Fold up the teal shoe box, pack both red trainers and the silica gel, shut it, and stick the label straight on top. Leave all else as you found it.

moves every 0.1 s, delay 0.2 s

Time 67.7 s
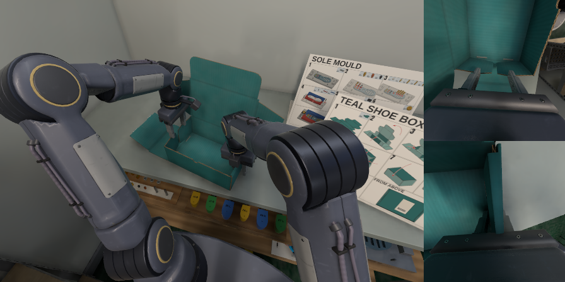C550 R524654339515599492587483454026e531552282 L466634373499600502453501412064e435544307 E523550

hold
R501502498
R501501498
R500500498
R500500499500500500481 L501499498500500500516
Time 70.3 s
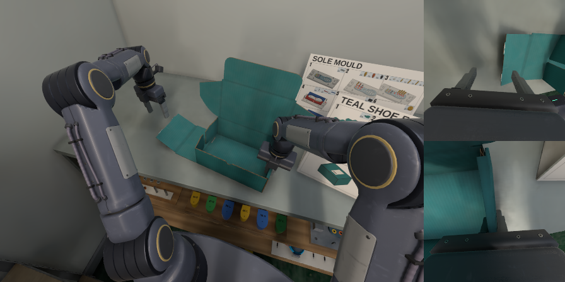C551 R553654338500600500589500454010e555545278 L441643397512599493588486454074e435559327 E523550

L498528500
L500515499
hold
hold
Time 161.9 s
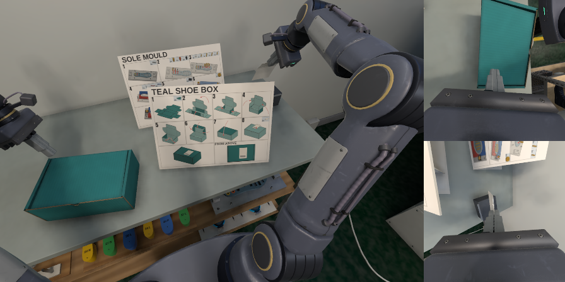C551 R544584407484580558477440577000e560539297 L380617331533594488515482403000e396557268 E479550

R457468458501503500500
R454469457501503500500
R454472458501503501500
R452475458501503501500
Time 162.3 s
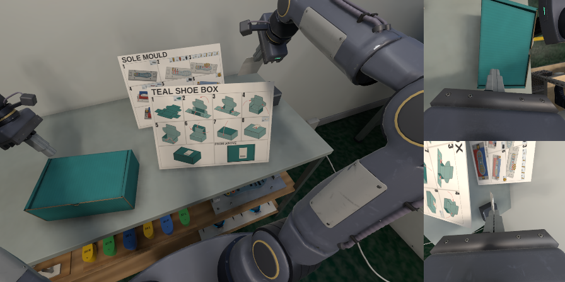C550 R526571389487579560481438576000e563536283 L380617331533594488515482403000e396557268 E479550

R451481459500503500500
R448487459500503500500
R447496459500502501500
R447504460501502501500
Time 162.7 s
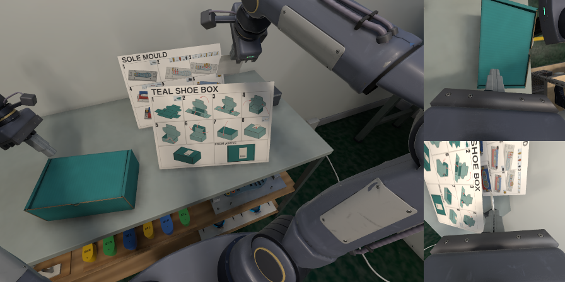C550 R507564374489578562484437576000e564536280 L380617331533594488515482403000e396557268 E479550

R445513462
R445519465500501501500
R446525469500501501500
R446529471
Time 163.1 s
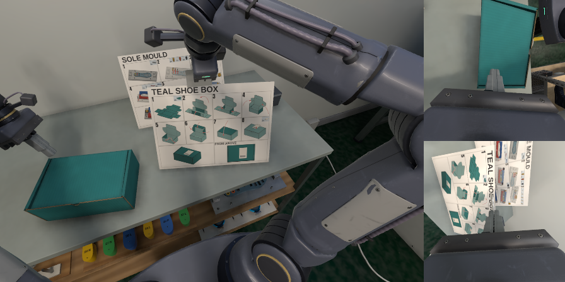C550 R485569358490577563487436576000e559535285 L380617331533594488515482403000e396557268 E479550

R446532474500501500500
R445532477e455499518
R445532480
R448529482501500501500
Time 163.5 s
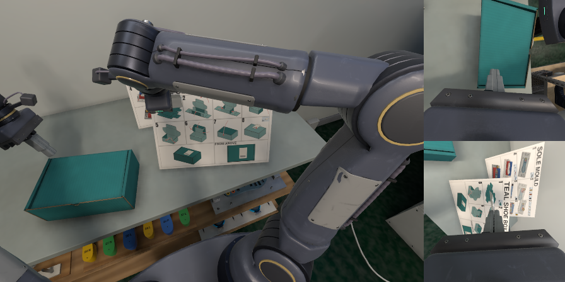C550 R459583346491577563488436576000e544534293 L380617331533594488515482403000e396557268 E479550

R457524486
R468517490
R484509496
hold
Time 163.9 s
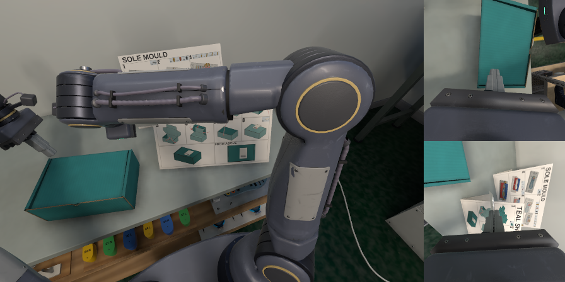C550 R442593341490576564488435575000e527536297 L380617331533594488515482403000e396557268 E479550

R502499500
hold
hold
hold
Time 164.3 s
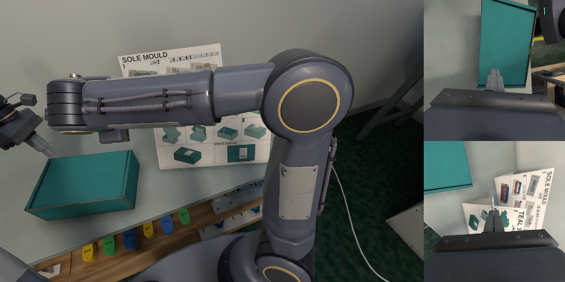C550 R442593341490576564488435575000e525536297 L380617331533594488515482403000e396557268 E479550

hold
R503499500
hold
hold
hold
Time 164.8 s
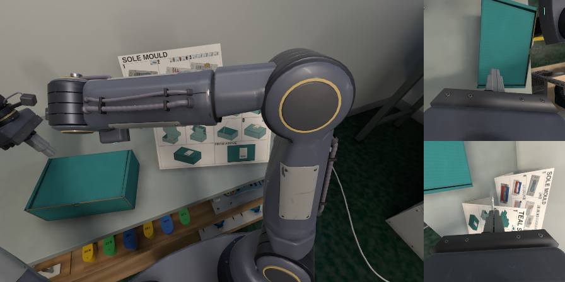C550 R442593342490576564488435575000e526536297 L380617331533594488515482403000e396557268 E479550

B500501500
B500508500
B500521500
B501536500
B501549500
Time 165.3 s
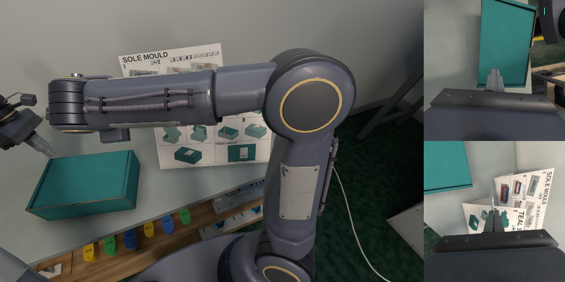C551 R442593341490576564488436576000e526536297 L379617331533594488515482403000e396557268 E479550

R497500498500501499500 B501557500
R500499499 B501561500
R500499498500500500500 B501560500
B501553500
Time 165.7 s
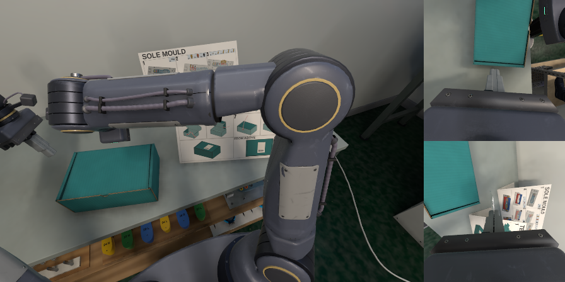C550 R442593342491577564488436576000e529537298 L380617331533594488515482403000e399557269 E479550

B500544500
B500533500
B500518500
hold
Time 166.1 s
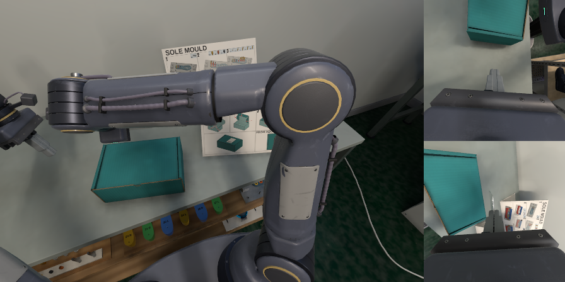C550 R443593342491577564488436576000e527536297 L380618331533594488515482403000e397557268 E479550

hold
R502499500
hold
hold
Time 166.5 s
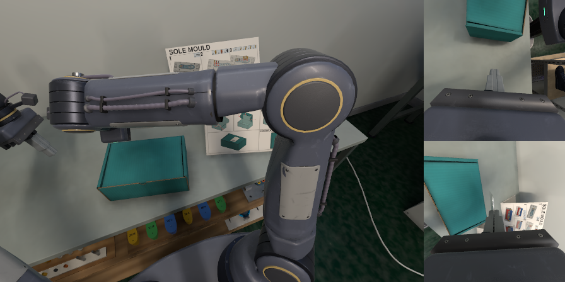C550 R443593342490577564488436576000e525536297 L380617331533594488515482403000e396557268 E479550

hold
hold
R501511499 L516499505
R501523498 L531499510
